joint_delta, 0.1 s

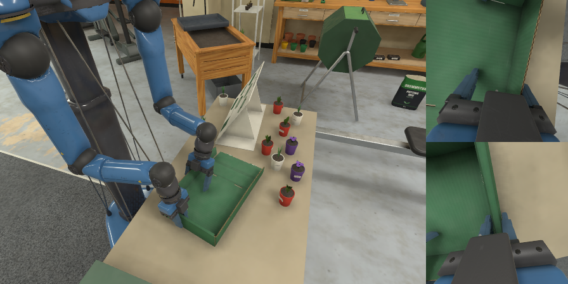R joints -12 -3 108 -1 -95 13, 442 -145 822, 17 1 -98, -3 -100 -1, 23. L joints -20 -2 104 20 -97 -68, 391 22 820, -4 -34 -94, -100 3 3, 80. Torso joints 693. Base. Camera 792 -465 1573, -41 64 -65, 85 52 -3

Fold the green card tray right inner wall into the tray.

R498503493493501499477 L504505481504500498501 T499 B500500500
